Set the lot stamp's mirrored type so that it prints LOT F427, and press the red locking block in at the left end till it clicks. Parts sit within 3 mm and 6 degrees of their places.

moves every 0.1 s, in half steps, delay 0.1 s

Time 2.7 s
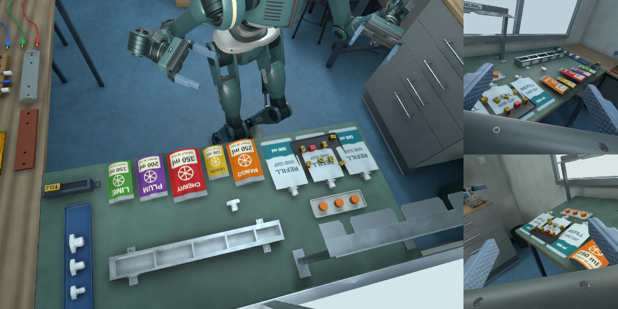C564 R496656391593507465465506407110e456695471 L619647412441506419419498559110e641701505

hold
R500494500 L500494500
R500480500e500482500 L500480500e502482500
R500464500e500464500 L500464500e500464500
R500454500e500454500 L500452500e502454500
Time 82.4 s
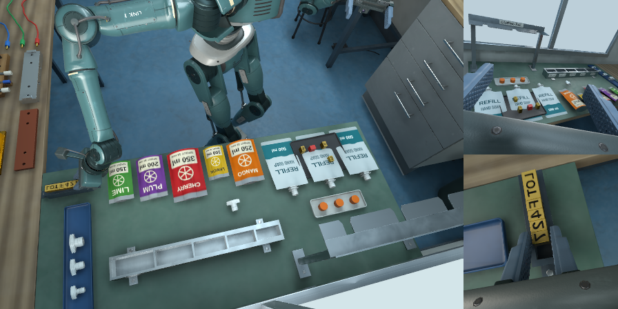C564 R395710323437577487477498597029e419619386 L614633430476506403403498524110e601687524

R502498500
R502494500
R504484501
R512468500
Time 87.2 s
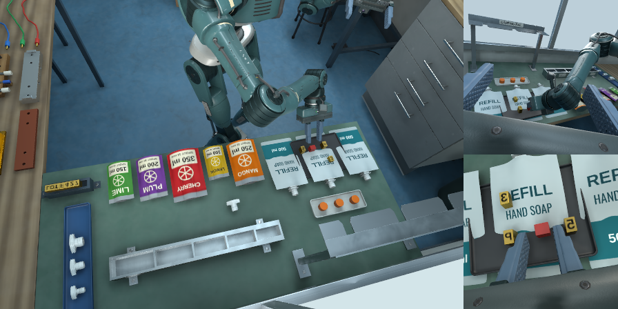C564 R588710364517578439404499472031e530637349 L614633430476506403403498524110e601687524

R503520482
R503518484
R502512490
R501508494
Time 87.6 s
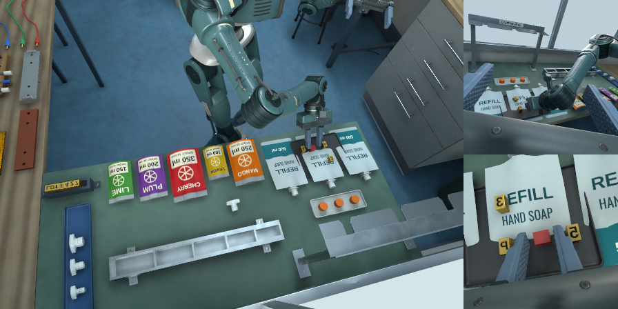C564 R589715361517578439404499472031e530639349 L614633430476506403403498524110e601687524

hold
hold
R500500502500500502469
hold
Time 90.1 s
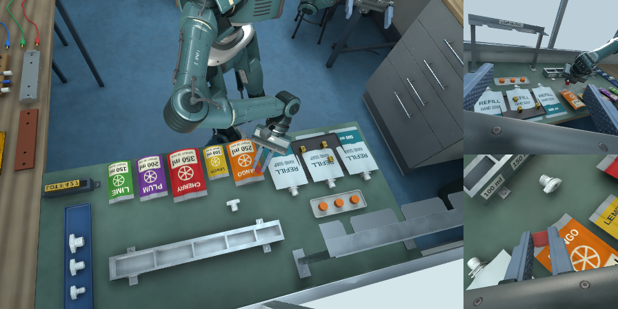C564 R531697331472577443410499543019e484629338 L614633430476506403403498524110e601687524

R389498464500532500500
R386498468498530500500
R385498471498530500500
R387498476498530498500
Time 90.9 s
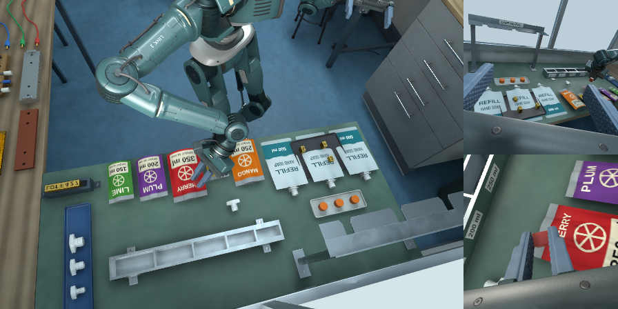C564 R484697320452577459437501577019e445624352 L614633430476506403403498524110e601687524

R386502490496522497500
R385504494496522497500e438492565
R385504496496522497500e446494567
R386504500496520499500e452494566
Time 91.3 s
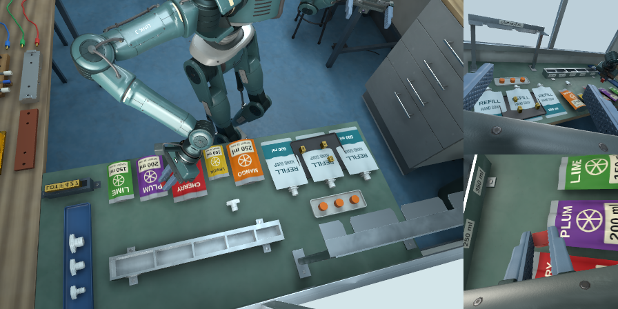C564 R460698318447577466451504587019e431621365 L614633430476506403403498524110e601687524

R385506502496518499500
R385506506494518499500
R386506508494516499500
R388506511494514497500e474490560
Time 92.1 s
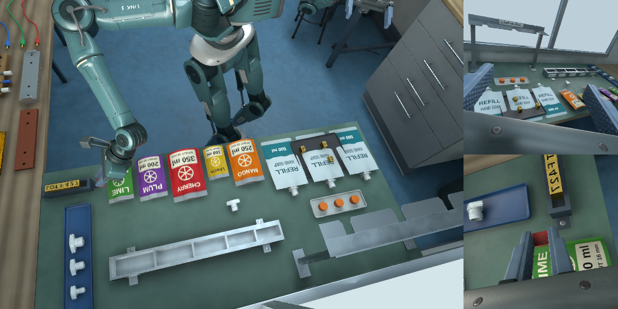C564 R412700322442577473472513595019e417617391 L614633430476506403403498524110e600687524

R432514513494506499500
R462516507
R483516503498502500500
R496514499500502500500
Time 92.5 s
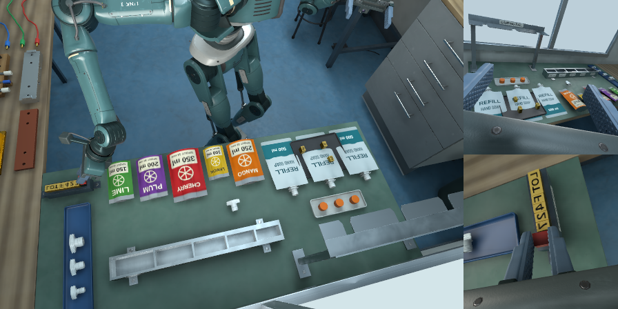C564 R400703325441576473476516596019e416618398 L614633430476506403403498524110e601687524

R500508500
hold
hold
R500500500
hold
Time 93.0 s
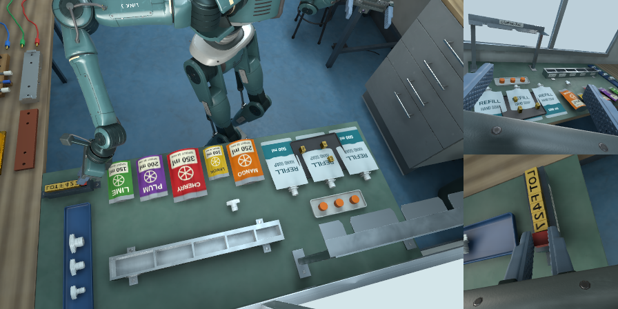C564 R399705325441576473477516596019e416618397 L614633430476506403403498524110e601687524

hold
R498504500
R494508499502500500500
R492508498
R494508499
R498506502
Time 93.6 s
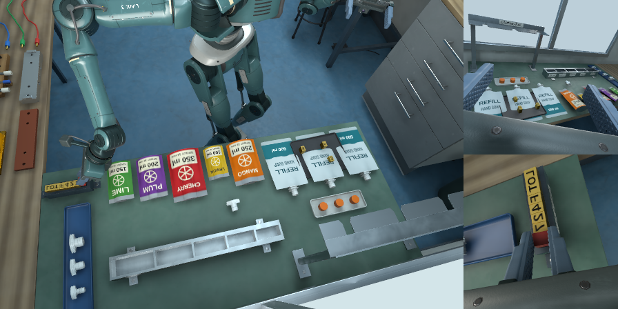C564 R398706324441576474477515596019e416619396 L614633430476506403403498524110e601687524

R500504502
R500504502502500500500
R500506500506500501500
R500508498514500503500
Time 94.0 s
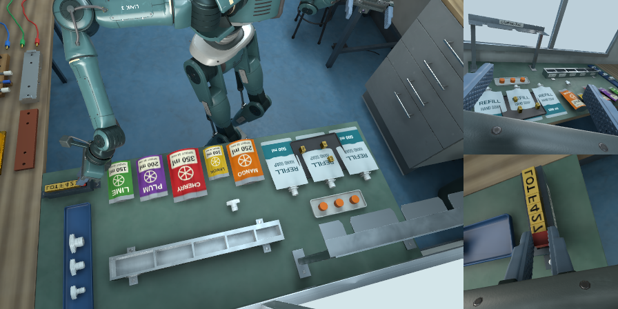C564 R398707325441576474477515596019e416619396 L614633430476506403403498524110e601687524

R502508498520500504500
R500508498520500504500
R500510498517500505500
R500510498
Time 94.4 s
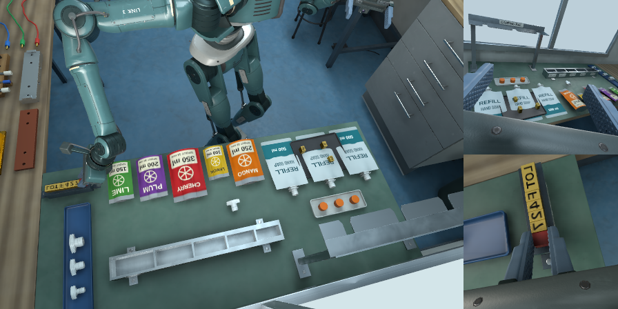C564 R398709324439577483477503597019e418619389 L614633430476506403403498524110e601687524

R498510500504500501500
R498514500
R496518499
R496522499
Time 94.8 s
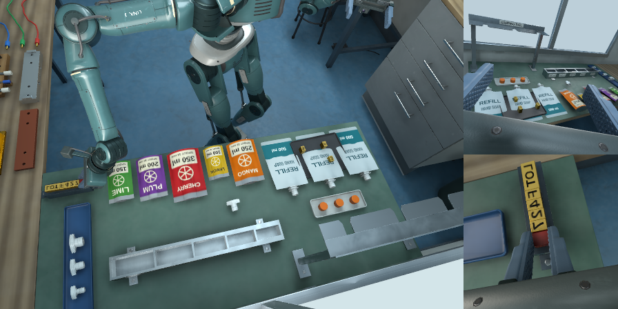C564 R398709324437577486477498597019e419619386 L615633430476506403403498524110e601687524

R494524499
R494526499
hold
hold
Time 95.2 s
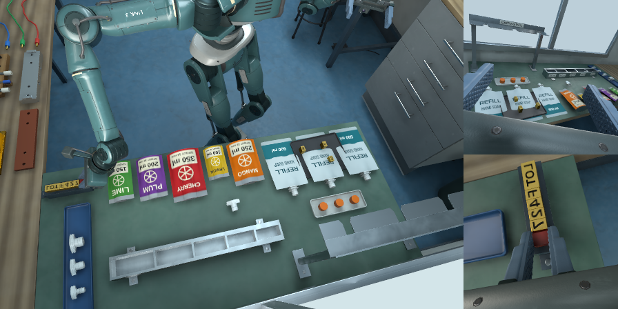C564 R398710324437576486477498597019e419619385 L615633430476506403403498524110e601687524

R496518499
R498510500504500493500
R498506500
R500500500501500496500
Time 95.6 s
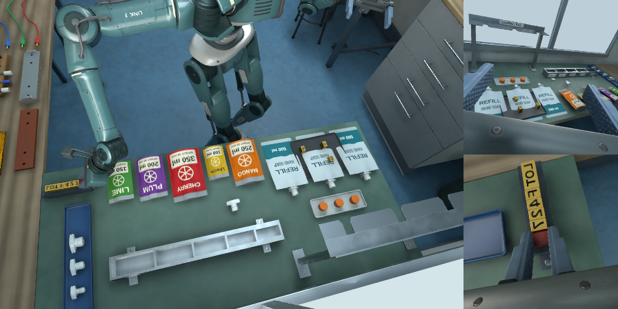C564 R398710324438577487477498597019e419619386 L615633430476506403403498524110e601687524

R500498500
R500496500
hold
hold
R500496500500500500531
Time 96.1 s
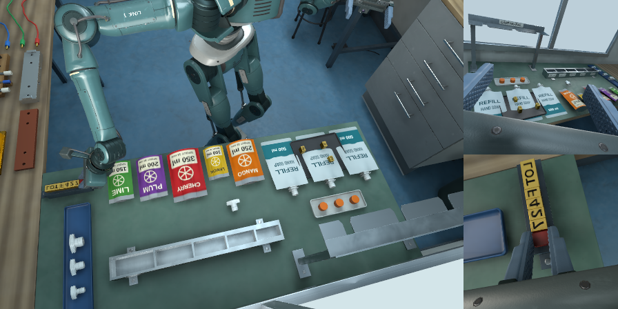C564 R398710324439578487477498597019e419619387 L614633430476506403403498524110e601687524

hold
hold
hold
hold
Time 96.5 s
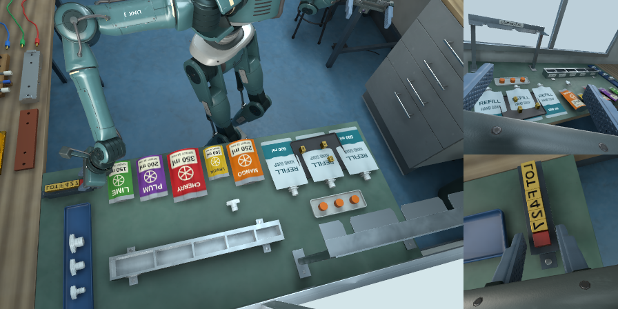C564 R398709324439578487477498597042e419619387 L614633430476506403403498524110e601687524

hold
hold
R502498500
R502486500
R502468500e495492517
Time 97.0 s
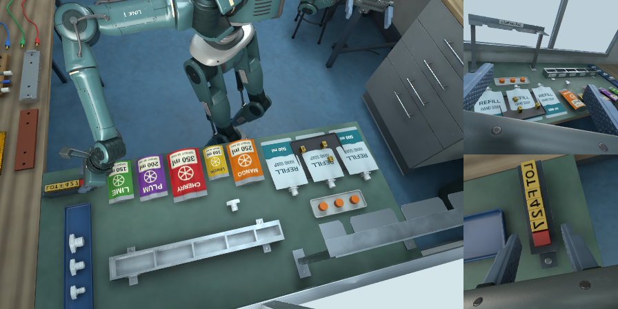C564 R399709324439578487477498597050e419619387 L614633430476506403403498524110e601687524

R506450503e490490529
R512432502e492478529
R516424503e495470526
R520424504e495476527
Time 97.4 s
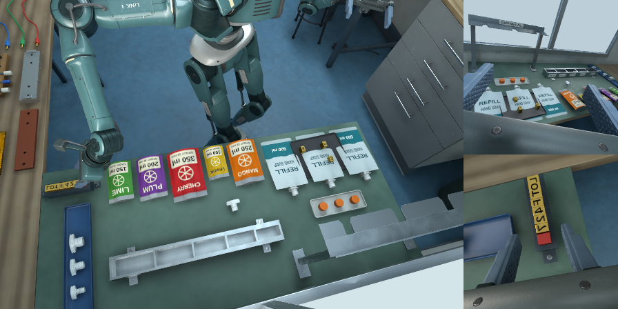C564 R400697324439578487477498597050e417616392 L614633430476506403403498524110e601687524

R518438503
R510462502
R504482501
R502492500
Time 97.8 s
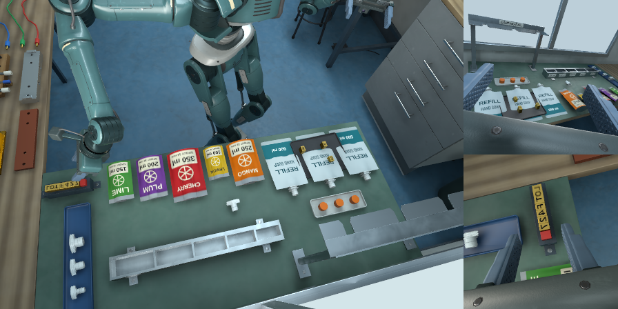C564 R403686324439578487477498597050e417612396 L614633430476506403403498524110e601687524

hold
hold
hold
hold
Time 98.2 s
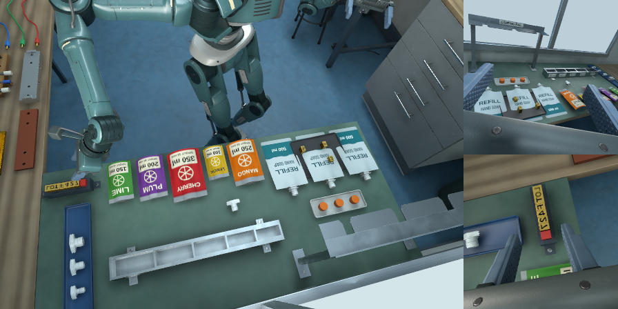C564 R403685325439578487477498597050e417611396 L614633430476506403403498524110e601687524

hold
hold
hold
hold
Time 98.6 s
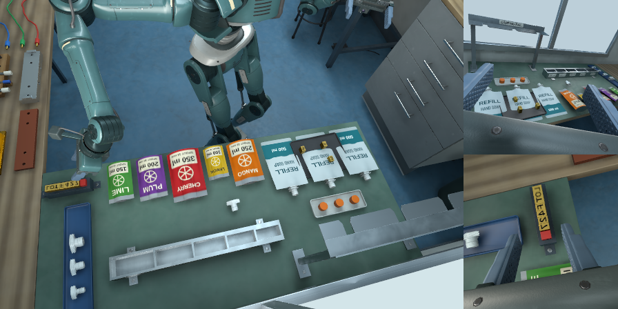C564 R403685325439578487477498597050e417611396 L614633430476506403403498524110e601687524

hold
hold
hold
hold
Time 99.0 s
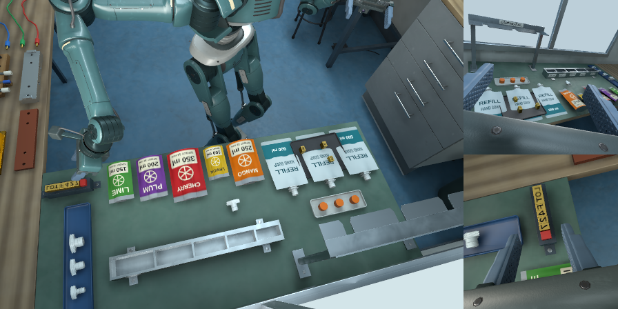C564 R403685325439578487477498597050e417611396 L614633430476506403403498524110e601687524

done
